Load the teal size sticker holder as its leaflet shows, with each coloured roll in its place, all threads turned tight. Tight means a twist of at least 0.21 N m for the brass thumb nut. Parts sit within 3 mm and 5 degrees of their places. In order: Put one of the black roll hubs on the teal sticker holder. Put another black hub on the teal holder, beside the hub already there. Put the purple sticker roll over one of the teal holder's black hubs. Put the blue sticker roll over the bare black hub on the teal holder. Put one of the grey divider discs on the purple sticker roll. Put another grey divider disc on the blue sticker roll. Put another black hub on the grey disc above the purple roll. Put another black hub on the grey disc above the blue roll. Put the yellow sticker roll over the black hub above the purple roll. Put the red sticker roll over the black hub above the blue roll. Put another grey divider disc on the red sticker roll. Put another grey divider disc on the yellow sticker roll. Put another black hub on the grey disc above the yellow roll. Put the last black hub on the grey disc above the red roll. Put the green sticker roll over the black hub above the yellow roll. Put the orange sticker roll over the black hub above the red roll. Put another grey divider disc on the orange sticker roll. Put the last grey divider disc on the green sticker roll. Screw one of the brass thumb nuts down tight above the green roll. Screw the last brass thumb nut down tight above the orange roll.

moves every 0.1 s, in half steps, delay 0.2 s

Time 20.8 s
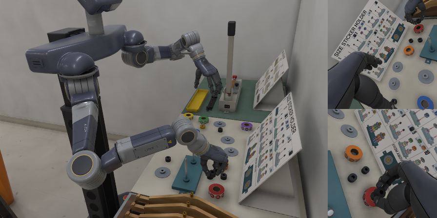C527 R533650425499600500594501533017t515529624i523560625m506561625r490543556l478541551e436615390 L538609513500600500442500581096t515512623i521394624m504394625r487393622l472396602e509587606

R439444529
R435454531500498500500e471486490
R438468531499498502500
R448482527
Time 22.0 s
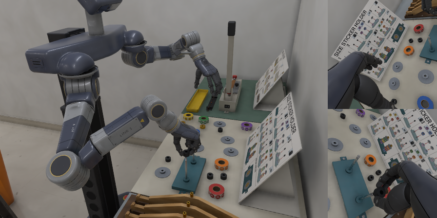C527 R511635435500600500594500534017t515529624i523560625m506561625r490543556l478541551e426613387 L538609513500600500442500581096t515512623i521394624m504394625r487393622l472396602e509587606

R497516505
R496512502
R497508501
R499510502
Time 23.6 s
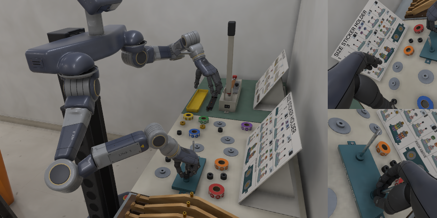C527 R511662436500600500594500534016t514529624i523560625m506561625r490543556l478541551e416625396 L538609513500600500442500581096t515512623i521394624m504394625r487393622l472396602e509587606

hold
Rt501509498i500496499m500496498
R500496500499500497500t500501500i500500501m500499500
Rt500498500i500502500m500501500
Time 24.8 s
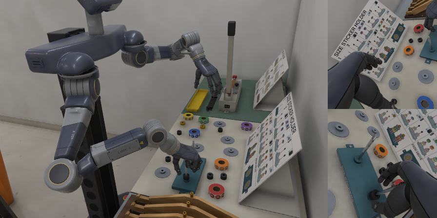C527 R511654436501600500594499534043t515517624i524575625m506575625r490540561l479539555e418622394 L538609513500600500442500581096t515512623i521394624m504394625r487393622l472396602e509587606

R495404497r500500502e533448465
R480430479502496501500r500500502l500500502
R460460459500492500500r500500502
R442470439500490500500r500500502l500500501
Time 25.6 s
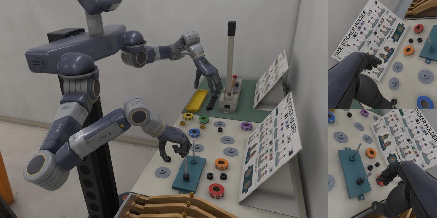C527 R496628419501600500590499543044t515517624i524576625m506576625r490540566l479539559e406612389 L538609513500600500442500581096t515512623i521394624m504394625r487393622l472396602e509587606

R432474433501474503500e458478505
R443478445501478503500e471484504
R458484459500486500500e481488504
R476490479500492500500
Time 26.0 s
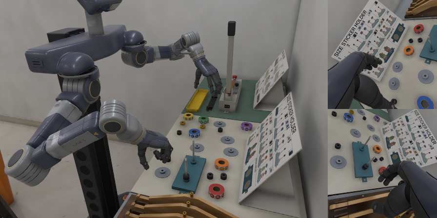C527 R482623405501600500581499559044t515517624i524576625m506576625r490540566l479539559e396609391 L538609513500600500442500581096t515512623i521394624m504394625r487393622l472396602e509587606

hold
hold
hold
hold
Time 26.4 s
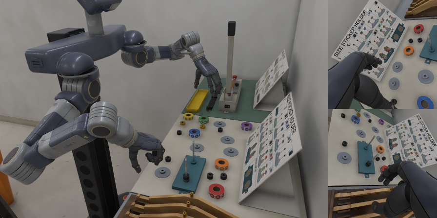C527 R479621402501600500579499562044t515517624i524576625m506576625r490540566l479539559e394608391 L538609513500600500442500581096t515512623i521394624m504394625r487393622l472396602e509587606

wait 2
Li501500500r500508501l500501501
Li502500500m501500500r500538496l502520507
Lm502500500r502563471l505552499
Li502500500r502555450l507563472
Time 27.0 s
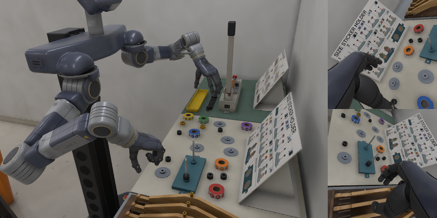C527 R479622402501600500579499562044t515517624i524576625m506576625r490540566l479539559e394608391 L538609513500600500442500581096t515512623i522395624m504394625r487405623l472400605e509587606

Lr502529451l505543452
Lr501506472
Ll500500481
Lr501499497
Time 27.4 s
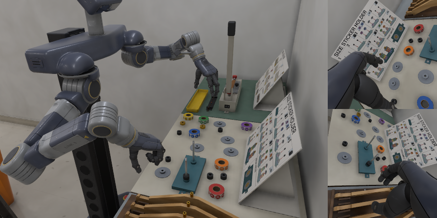C527 R479622402501600500579499562044t515517624i524576625m506576625r490540566l479539559e394608391 L538609513500600500442500581096t515512623i524395624m506394625r489460570l478462565e509587606

L504514505t500492501i500511501m500508500r500499498l501500498
L517538511t500488501i500515501m500512500
L528558516500502500500t500488501i500514500m500512500
L531570518t500488500i500511500m500512500
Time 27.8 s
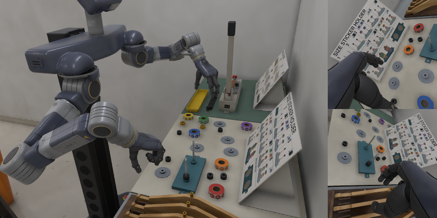C527 R479622402501600500579499562044t515517624i524576625m506576625r490540566l479539559e394608391 L540613514500600500442500581088t515505624i524405626m506401625r490460566l479461560e508590606

L530572520t500487500i500512500m500512500e473540511
L530572520t500487500i500512500m500512500
L530572520t500488500i500505500m500512500
L530572520t500496500i500504500m500505500
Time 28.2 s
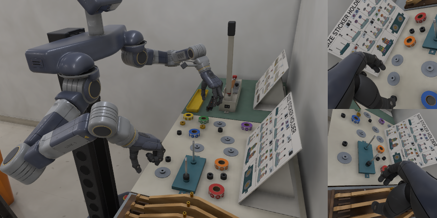C527 R479622402501600500579499562044t515517624i524576625m506576625r490540566l479539559e394608391 L547629518499600500442499582058t515490624i524420625m506415625r490460566l479461560e503599608

L530572520t500497500m500505500
L531570518t500501500i500501500m500501500e482530498
L533570520501502498500t500495500i500503500m500504500r500500499l500500499e486526495
L532570521501504498500t500498500i500501500m500501500r500500499e487526494
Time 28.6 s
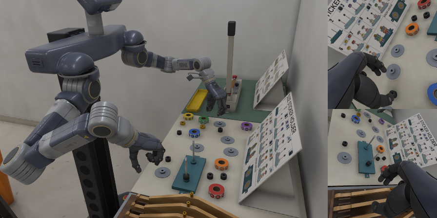C527 R479621402501600500579499562044t515517624i524576625m506576625r490540566l479539559e394608391 L554645522499600500442500582047t515485624i524423625m506423625r490460566l479461560e498608608

L527566521t500495499i500503499m500503499e488526492
L525556517498502499500t500501500i500499500m500499500r500500501e493520493
L518538512498502499500t500501500i500499500r500500501
L506516506
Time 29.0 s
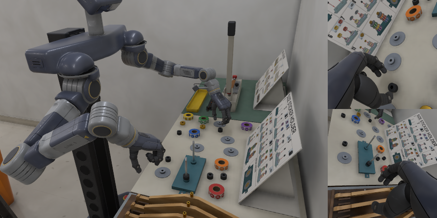C527 R479622402501600500579499562044t515517624i524576625m506576625r490540566l479539559e394608391 L561659526500600500444500583041t515481624i524425625m506425625r490460566l479461559e496613606

hold
hold
hold
hold
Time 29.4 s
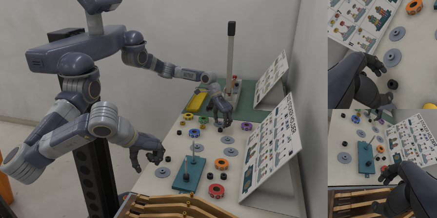C527 R479622402501600500579499562044t515517624i524576625m506576625r490540566l479539559e394608391 L562661527500600500445500583044t515483624i524424625m506423625r490460566l479461559e495614606

L500498500
hold
L500498500
hold
hold
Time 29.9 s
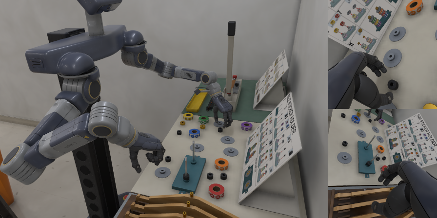C527 R479622402501600500579499562044t515517624i524576625m506576625r490540566l479539559e394608391 L562661527500600500445500583044t515483624i524424625m506423625r490460566l479461559e495614606

L497520501t500496500i500504500m500504500
L496540499t500495500i500505500m500505500
L494540501
L497526501t500496500i500505500m501505500
L497512501t500496500i500505500m501505500
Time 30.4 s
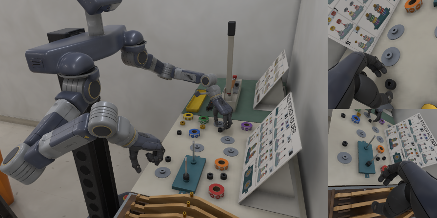C527 R479622402501600500579499562044t515517624i524576625m506576625r490540566l479539559e394608391 L562667527500600500445500583037t515479624i524428625m506427625r490460566l479461559e494617604

Li500505500m500505500
Lt500496500i500505500m500505500
Lt500496500i500505500m500505500
Lt500496500i500505500m500505500
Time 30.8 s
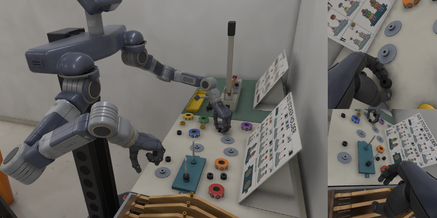C527 R479622402501600500579499562044t515517624i524576625m506576625r490540566l479539559e394608391 L561669527500600500445500583027t515475624i524433625m506433625r490460566l479461559e494618604

Lt500496500i500505500m500505500
Lt500501500i500501500m500505500
Lt500497499i500502499m500501499
Lt501490497i499504498m500503498r500500498l500500499
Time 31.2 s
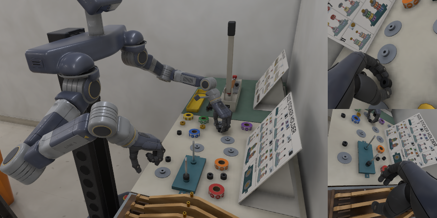C527 R479622402501600500579499562044t515517624i524576625m506576625r490540566l479539559e394608391 L561669527500600500445500583020t515473625i524438626m506438626r490460566l479461559e494618604

L499492502t501483495i499507498m499505497r500500497l501500497
L499482502502500501500t501487497i499505499m499505498
L497466501i499506498r500500497
L494454494m500506498r500500497l501499497
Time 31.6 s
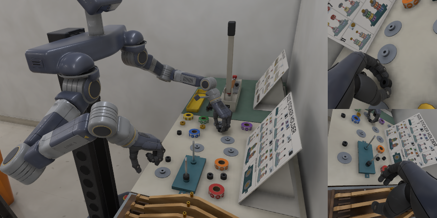C527 R479622402501600500579499562044t515517624i524576625m506576625r490540566l479539559e394608391 L561668527500600500445500583017t515471624i524438625m506439625r490460564l479461558e494617604

L482456473i498508498e516482501
L465464448500502500500t502488497r500500497e523486491
L453466430r500500497l500500498e529492481
L448464419500502500500l500500498e538494472
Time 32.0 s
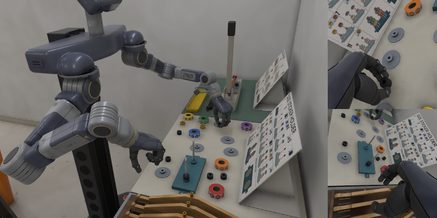C527 R479621402501600500579499562044t515517624i524576625m506576625r490540566l479539559e394608391 L559660523500600501445499583017t515471624i524438625m506439625r490460561l479460554e498613604

L447460418t502487496r500499497e543494464
L447458418t502486496i499508497m500506497l500499499e546494456
L448458419t502485496l500499499e551492450
L447458421t502484496r499499499e552488444
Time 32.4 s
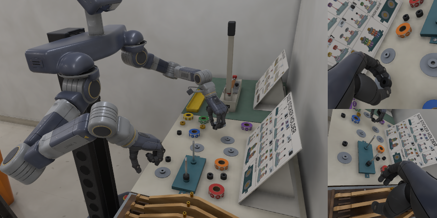C527 R479622402501600500579499562044t515517624i524576625m506576625r490540566l479539559e394608391 L548652505500600501446499584017t515471624i523439626m506439625r490460558l479460552e507612597

L446458420t502484495l500499499e552486434
L444462419i498508497r500499499e550486425
L443466420i498509497m500507497r500498499e546486418
L443470420e540486411
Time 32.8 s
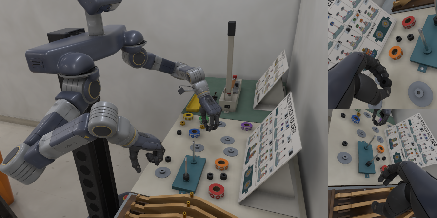C527 R479621402501600500579499562044t515517624i524576625m506576625r490540566l479539559e394608391 L537643487500600501446499584016t515470624i524439625m506439625r490459557l478459551e519609583

L443476423498502499500e533484411
L449482429e524486417
L456486444e515488431
L467488459
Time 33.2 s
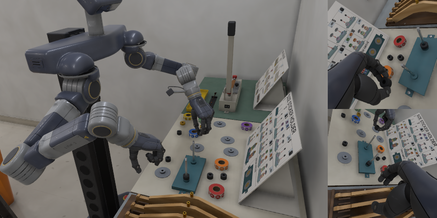C527 R479622402501600500579499562044t515517624i524576625m506576625r490540566l479539559e394608391 L526637469500600501446500584016t515470624i524438625m506439625r490457556l478458551e526606564

L482494480
L493498496
hold
hold
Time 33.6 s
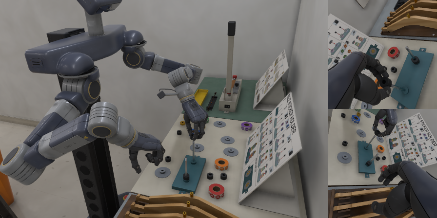C527 R479622401501600500579499562044t515517624i524576625m506576625r490540566l479539559e394608391 L520635461500600500446500584016t515470624i524439625m506439625r490457556l478458551e528604556

hold
hold
L499500504
hold
hold
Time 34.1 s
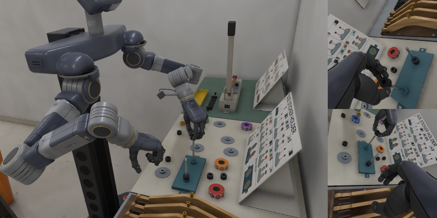C527 R479622402501600500579499562044t515517624i524576625m506576625r490540566l479539559e394608391 L520635461500600500447500584016t515470624i524439625m506439625r490457556l478458551e528604557

hold
L499506504
L498514506
L499514504
L501510503
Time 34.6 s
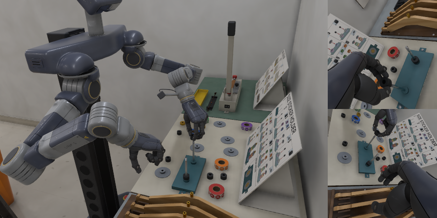C527 R479622402501600500579499562044t515517624i524576625m506576625r490540566l479539559e394608391 L520636461500600500446500584016t515470624i524439625m506439625r490457556l478458551e527606557

L499508502
L498510503
L498514503
L498522503
